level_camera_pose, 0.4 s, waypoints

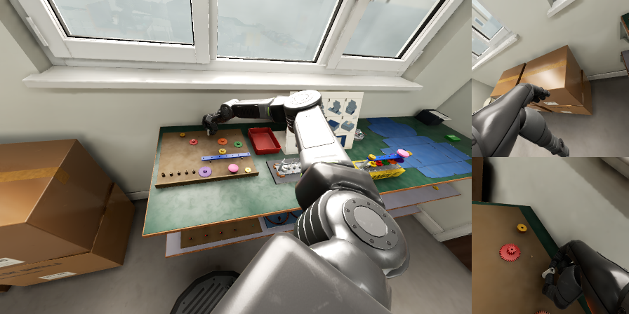R -87 527 652, -10 99 1, -71 -8 70, 0, tips 17 34 106, 19 56 108, 6 43 67, -10 40 60, -21 40 54. L -446 311 15, 0 100 0, 71 0 -70, 96, tips 15 12 123, 21 -106 124, 4 -106 125, -13 -107 122, -28 -104 102. Base. Head -46 41. Camera 559, 8 73 68, 99 -10 0
R478632413490599501429492570000t500500500i500500500m500500500r500500500l500500500 L388578254500600500571500430096t500500500i500500500m500500500r500500500l500500500 B500500500 E500500

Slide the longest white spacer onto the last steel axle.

R491622409490599501428492569000t500505498i501495497m500500497r500501498l500500498
